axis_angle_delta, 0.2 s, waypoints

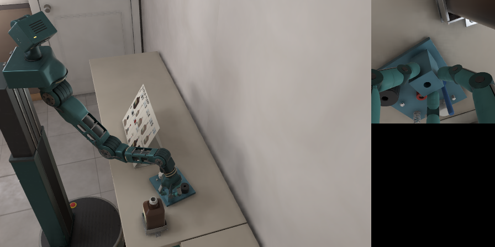R 544 -232 79, -13 14 -98, -78 59 19, 34, tips 0 -29 151, 14 8 152, -27 15 152. Base. Camera 463 -1207 1377, 12 75 -66, 99 -13 3

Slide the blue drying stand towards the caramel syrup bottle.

position: 0.0 0.0 0.0; rotation: 0.90 0.42 0.09 0.1; gripper: 4.9; thumb: 0.0 -0.9 0.0; index: 1.1 0.6 0.0; middle: -0.7 0.4 0.0
base: 0.0 0.0 0.0
